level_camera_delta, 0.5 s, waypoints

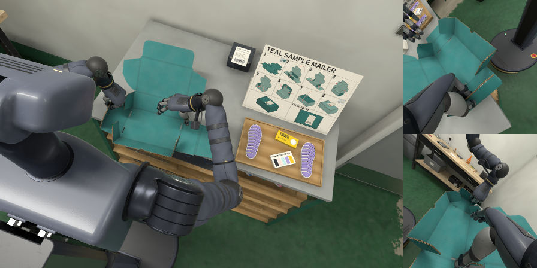R -26 881 526, -14 99 5, -94 -14 32, 96, tips 15 -12 123, 21 106 124, 4 106 125, -12 107 122, -28 104 102. L -294 952 609, -42 90 14, -85 -44 30, 0, tips 16 -38 124, 21 -50 126, 2 -49 125, -12 -48 121, -27 -48 108. Base. Camera 1856, 8 88 46, 100 -10 0

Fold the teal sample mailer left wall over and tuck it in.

R499501501t501500500i500500500m500500500r500500500l500501500 L489495504481500445500t505458475i497526486m503511493r500503498l500500500 B500500500
